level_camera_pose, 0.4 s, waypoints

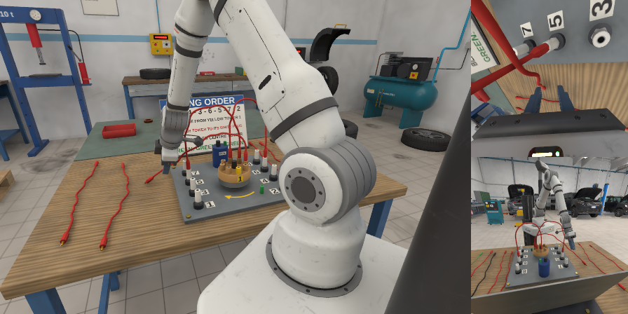R -244 373 761, -32 87 37, 20 45 -87, 32. Base. Camera 475, 0 40 91, 100 0 0
R439593440468587537520545413032 B500500500

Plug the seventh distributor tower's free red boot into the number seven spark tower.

R422600450461589523487519403032
